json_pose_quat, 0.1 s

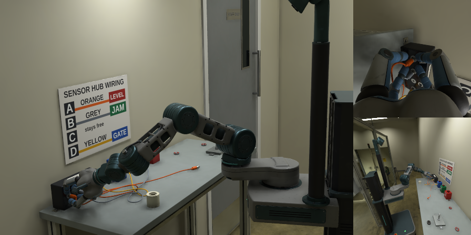R 789 242 63, 80 -29 -53, 12 -79 60, 32, tips 0 -27 157, 24 0 157, 0 24 157, -26 0 157. Base. Camera 36 1632 683, 24 -94 -22, -97 -24 -4
{"arm": {"position": [0.789, 0.242, 0.063], "rotation": [0.262, 0.853, 0.193, 0.409], "gripper": 0.032, "thumb": [0.000, -0.027, 0.157], "index": [0.024, 0.000, 0.157], "middle": [0.000, 0.024, 0.157], "ring": [-0.026, 0.000, 0.157]}, "base": [0.000, 0.000, 0.000]}

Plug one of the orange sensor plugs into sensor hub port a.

{"arm": {"position": [0.789, 0.241, 0.063], "rotation": [0.261, 0.853, 0.193, 0.408], "gripper": 0.034, "thumb": [0.000, -0.026, 0.157], "index": [0.026, 0.000, 0.158], "middle": [0.000, 0.026, 0.157], "ring": [-0.027, 0.000, 0.157]}}
